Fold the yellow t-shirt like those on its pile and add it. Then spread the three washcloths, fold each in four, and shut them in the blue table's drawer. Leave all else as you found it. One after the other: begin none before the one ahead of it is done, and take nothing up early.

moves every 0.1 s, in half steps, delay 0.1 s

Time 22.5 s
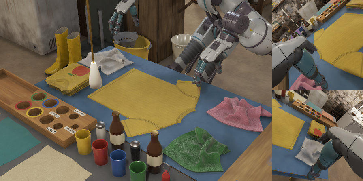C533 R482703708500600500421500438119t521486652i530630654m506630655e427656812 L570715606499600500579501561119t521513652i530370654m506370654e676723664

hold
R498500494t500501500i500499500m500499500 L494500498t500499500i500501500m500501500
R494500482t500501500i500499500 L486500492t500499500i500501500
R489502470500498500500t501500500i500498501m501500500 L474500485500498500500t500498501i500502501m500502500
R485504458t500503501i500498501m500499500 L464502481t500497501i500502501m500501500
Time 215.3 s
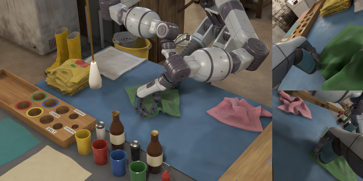C533 R539744635500600500509500400000t522550652i530568654m506568654e460691749 L505743581500600501600500500004t521455653i530431655m506430654e624708636

R489506524500492500500t500498501i500501500 L492508496500490500500
R489506526502490500500 L492508496500490500500i500498500
R487506528502488500500 L492508498500490500500
R485506528502488500500t499497500 L492506498500488500500t500499501m500498501
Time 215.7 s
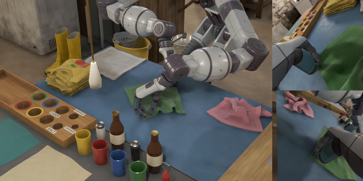C533 R537744640500600500516500401000t522550652i530569654m506568654e456691753 L503743581500600500600500507004t521455653i530431654m506431654e624708636

R483506528502490500500 L494508500500488500500i500497501
R483508526500490498500t499497501 L494508500500488500500m500497501
R481508524500490498500t500499501 L494508502500488500500i500497501
R479508524502490500500t500501500i500499500 L494508502500490500500
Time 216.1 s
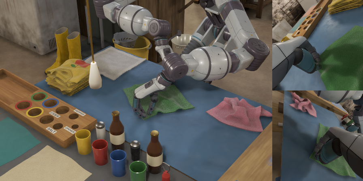C533 R533744646500600499524499403000t522549652i530569654m506568654e451692759 L502743581500600500599500516004t521455654i530430655m506430654e625708636

R477508524502490500500t500499500 L494508502500490500500t501499500
R478508522502490500500 L496510504500490500500
R476508519502490500500 L496510504500490498500
R476506519502490500500t500498501i500501500 L498508506500490498500
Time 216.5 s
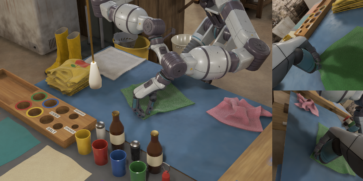C533 R529744650500600500531500405000t522549652i530568654m506568654e447693764 L502743581500600500597500523004t521454653i530430655m506429655e625708636

R476508521502492500500 L498508508500490500500
R474508521502492500500t500498501m500500501 L498510508500490500500
R476508521502490500500 L500510508500492500500t501501500
R474508521500490500500 L500508508502492500500
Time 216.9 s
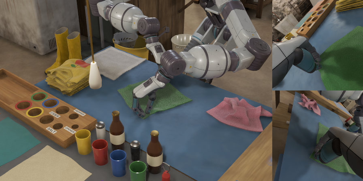C533 R524744655500600500537500407000t522549653i530569654m506568654e443693769 L501743583500600500595500530004t521453653i530429655m506429655e627708636

R474508521500492498500 L500508508502490498500
R474508519502492498500 L498510510500490498500i501499500
R476508519502492500500 L500510510500490500500
R476506521502492500500 L500508510500492500500m500500501
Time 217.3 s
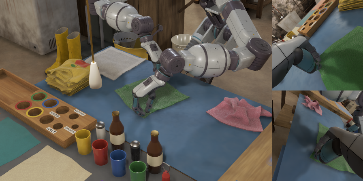C533 R519744658501600500542499409000t522549653i530569654m506568654e441694774 L501743584500600500593500536004t521454653i530429655m506429655e628708636

R474506521502490500500 L500508510500492498500t501502500i500499500m500501500
R474508519502490500500 L500510510502490498500
R474508519502492500500 L502510508502490500500
R474506517502492500500 L502508510500492500500
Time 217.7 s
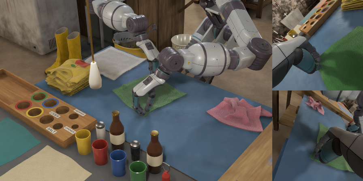C533 R514744662500600500548500412000t522549653i530569654m506568654e438694779 L501743586500600500591500542004t521454653i530429654m506430655e629708637

R474506515502492500500 L502508510500492498500
R472508515502492500500 L502508510502490498500i500500501
R470508513500492500500 L502508510502490500500
R470508513500492500500 L502508512500492500500
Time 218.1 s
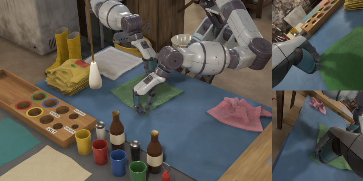C533 R508744666500600500554500416000t522549653i530569654m506568654e435695785 L502743588500600500587500549004t521454653i530430655m506430655e631708637

R470508513502492500500 L502508512500492498500
R470508511502490500500 L502510512500490498500t501501501
R468508511502490500500 L502510512502490500500i500499500
R468508509502492500500 L504508510502492500500
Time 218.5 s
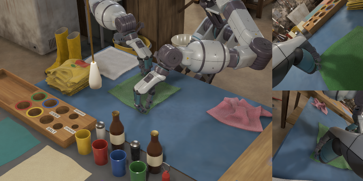C533 R503744668500600500559500419000t522549653i530569654m506568654e434696788 L502743590500600500584500554004t522454653i530430655m506430655e632708637

R472508507502494500500 L504510510500494498500
R478508506502496500500 L502510508500494498500
R484508504500496500500 L502508506
R490508502 Li499500500
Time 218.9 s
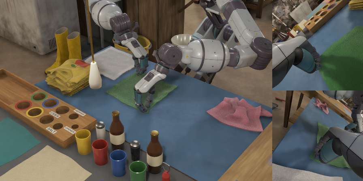C533 R498744670500600500563500422000t522549653i530569654m506568654e433697791 L503743592500600500581500558004t522454653i530430655m506430655e633708638

Lt500501500
Li500500499
hold
R498502500 L500504500
R498484500 L502486500502498500500t500502500
R500468496502502500500 L504468500502496500500
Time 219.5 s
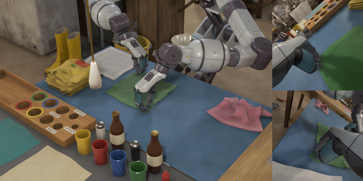C533 R497744670500600500563500422000t522548653i530569654m506568655e433696791 L503742593500600500581500558004t522454653i530430654m506430655e633708637

R506460494m500501500 L510458498500494500500t500501501i500500501
R512464490500502500500t500498500i500501500m500502499 L520462498500494498500t500499500
R518472486500504500500m500502499e504478480 L532468495500494500500
R524476483502506500500m500501500e507476476 L544472491500496500500
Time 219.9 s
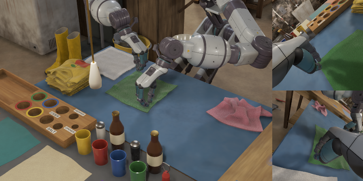C533 R499736668500600500562500421002t522547653i530569654m506569654e433692788 L506734593500600500579499561005t522455654i530429655m506430655e636705637

R530480479500508500500e509480472 L556478489500496500500
R537484475500508500500 L568480488500494500500
R541486473500506500500 L576484488502494500500
R543486471500506500500 L580484486502496500500
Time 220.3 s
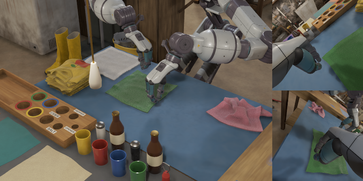C533 R506732663500600501557501418004t522546653i530570654m506570654e436688781 L519730590500600500576500565004t522454653i530430655m506430655e649697639

R545490471500508500500 L582490486500496498500
R545492471500508500500 L582492486500494500500
R543492471498506500500e519486462 L578494488502494500500
R543494473498506500500 L576498488502494500500
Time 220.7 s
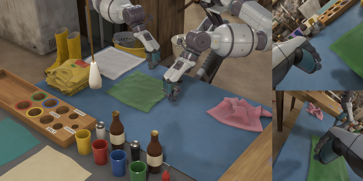C533 R515730657500600501553501415004t522546653i530570654m506570654e440686773 L536727588500600500574500567004t522454653i530430655m506430655e665685645

R541496473500508500500 L576502488500494500500
R541496473500508500500 L580504488500494500500
R541496473498508500500 L584508490502494500500
R543498473498508500500 L586510490502494500500
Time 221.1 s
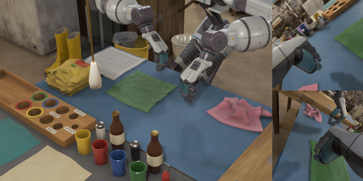C533 R524729651500600501548501412004t522546653i530570654m506570654e445684765 L553728585500600500571500571004t522454653i530430655m506430655e678668653

R545498473500506500500e527488463 L582514490500494500500e543430541
R543498473500506502500 L574516490500494500500
R539498475500508502500 L560520493500494500500
R537500477500508500500 L546526497500494500500
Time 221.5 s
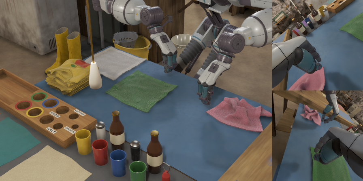C533 R534728646500600501544501410004t522546653i530570654m506570654e451682757 L570730584500600500568500574004t522454653i530430655m506430655e685655661

R530498479 L526532499
R526500483498502500500 L512536500502498498500
R520500486 L504540502502498498500
R512502490 L502534500
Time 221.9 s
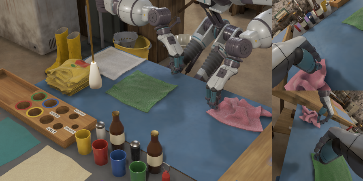C533 R540728642500600501540501409004t522546653i530570654m506570654e456682752 L575738584500600501566499575004t522454653i530430655m506430655e686653662

L500518500
R502500500 L500504500
hold
hold
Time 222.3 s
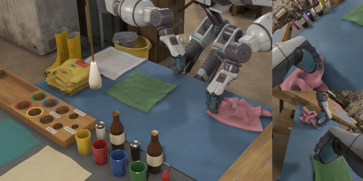C533 R541728641500600501540501409004t522546653i530570654m506570654e456682752 L575741584501600501565499576004t522454653i530430655m506430655e686654661

L500502500
hold
L500504500
L500504500
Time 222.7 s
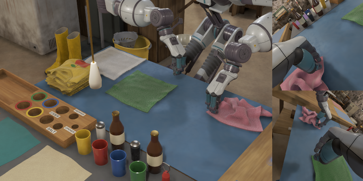C533 R541728641500600501541501409004t522546653i530570654m506570654e456682752 L576741584501600501565499576004t522454653i530430655m506430655e686654661

L500506500
L500506500
L500506500
hold
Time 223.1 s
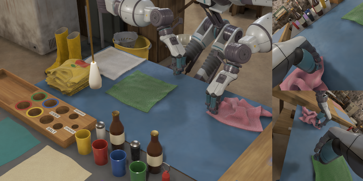C533 R541728641500600501541501409004t522546653i530570654m506570654e456682752 L575742584500600501565499576004t522454653i530430655m506430655e685654661

L500506502500500500500
hold
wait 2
L492506502
L482506502
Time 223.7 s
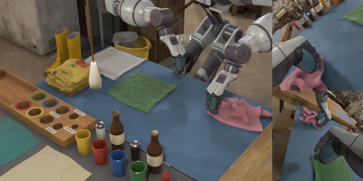C533 R541728641500600501541501409004t522546653i530570654m506570654e456682752 L575742584500600500565500576004t521454653i530430655m506430655e685654661

L470506503
L458506505m500499500
L448506509
L444506509i501498500
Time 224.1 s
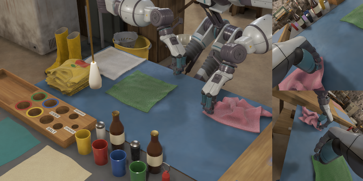C533 R541728641500600501541501409004t522546653i530570654m506570654e456682752 L570742584500600501565499576003t521454653i530431654m506430654e683658658

L442506509
L442506509i501497500
L442506509i500497501
L442506509
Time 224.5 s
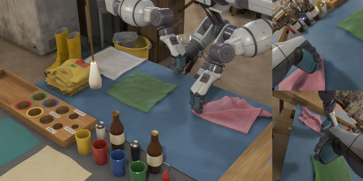C533 R541728641500600501541501409004t522546653i530570654m506570654e456682752 L556742586500600501565499576004t521454653i530430654m506430654e676671652

L440506509m500498501
L440506509
L440506511i500498501
L442506511t500499500
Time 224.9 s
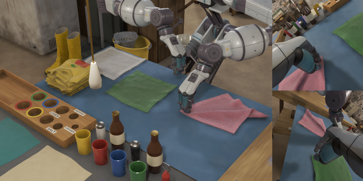C533 R541728641500600501541501409004t522546653i530570654m506570654e456682752 L544742588500600501565499576004t521454653i530430654m506430654e668683647

L444506509
L448506509
L456506507t501500500m499499501
L466506505498502500500
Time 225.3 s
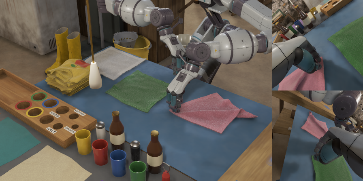C533 R541728641500600501541501409004t522546653i530570654m506570654e456682752 L533742589500600501565499576004t521454653i530430654m506429654e659692643

L478506504
L490506502500500500500
hold
Lm501499500
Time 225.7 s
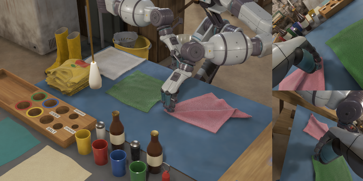C533 R541728641500600501541501409004t522546653i530570654m506570654e456682752 L530742590500600500566499576004t521454653i530430654m505430655e657694642

hold
R504500496e502488496 L500494500
R510500490498498498500e504480494 L502478500
R520500484e510470488 L504464496i500498501
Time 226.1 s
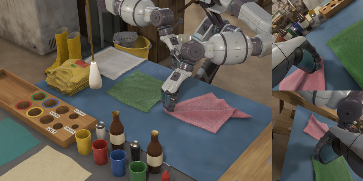C533 R542728640501600500541500409004t522546653i530570654m506570654e456680751 L530741590500600500566499575005t522454653i530428655m506429655e657694642

R526500481496496498500e514476484 L510458490500502502500i500501500m500501500
R531500477496494498500e518494480 L520464482
R533500475496492496500e523510476 L529470473500504500500i500502499
R537502473496490496500e525514477 L539474465500504500500
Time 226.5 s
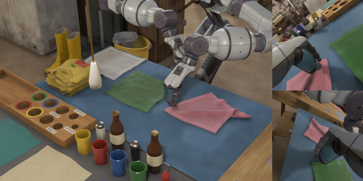C533 R549728635503600498545497411004t522546653i530570654m506570654e461678747 L534733586500600500567500574004t522454653i530429655m506430655e660690643

R535502473494490498500e527512475 L547478457500504500500
R537502473494490498500e527512477 L553482453500506500500
R537502471496490496500 L555488453500506500500
R537502471496490496500 L553492453500504500500
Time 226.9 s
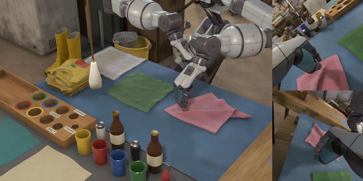C533 R557728629505600495552493415004t522546653i530570654m506570654e467681741 L545728577500600500570500572004t522454653i530430654m506430655e666683646

R537504469496490498500 L551498453500504500500
R541506467494490498500 L551504453500504500500
R545510463494492498500e539512473 L555508451500504500500
R547514463494492498500e543514471 L557514451500506500500
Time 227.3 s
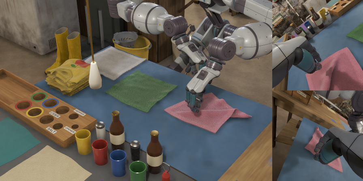C533 R566730622507599493557490419004t522546653i530570654m506570654e475684736 L556729567500600500572500569004t522454653i530430654m506430655e670679648

R547516463496490498500e547520471 L555516451500506500500
R543522467496490496500e543524475 L547520457500504500500
R535524471494490496500 L539526465500504500500
R524530479494492498500 L529528477500504500500
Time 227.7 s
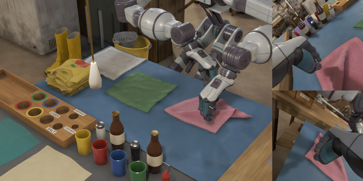C533 R575734615510599490563486424004t522546653i530570654m506570654e484689730 L567733558500600501575500566004t522454653i530430654m506430655e672676649

R518534486 L518530486
R510536494 L510532494
R506534498 L506532500
R502524498 L502522502
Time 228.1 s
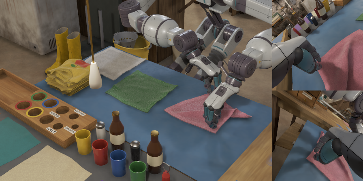C533 R578740613511599489564485425004t522546653i530570654m506570654e487693729 L570739556500600500575500566004t522454653i530430654m506430655e673676649

hold
L500500500
hold
hold
